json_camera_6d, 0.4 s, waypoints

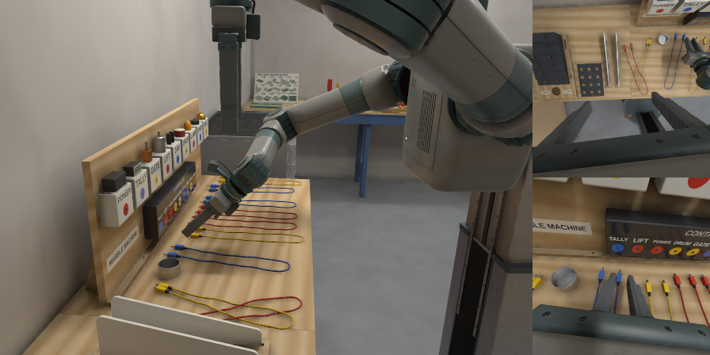R -215 145 1196, -70 62 36, 21 -31 93, 24. L -56 -99 700, -1 95 31, -2 -31 95, 128. Base. Camera 583, 1 -95 -31
{"right": {"position": [-0.215, 0.145, 1.196], "rotation": [-0.685, -0.724, -0.087, 0.209, -0.309, 0.928], "gripper": 0.024}, "left": {"position": [-0.056, -0.099, 0.700], "rotation": [-1.000, -0.005, -0.025, -0.022, -0.314, 0.949], "gripper": 0.128}, "base": [0.000, 0.000, 0.000]}

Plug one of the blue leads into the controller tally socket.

{"right": {"position": [-0.238, 0.191, 1.214], "rotation": [-0.682, -0.726, -0.084, 0.208, -0.303, 0.930], "gripper": 0.024}, "left": {"position": [-0.056, -0.099, 0.700], "rotation": [-1.000, -0.005, -0.025, -0.022, -0.314, 0.949], "gripper": 0.128}, "base": [0.000, 0.000, 0.000]}
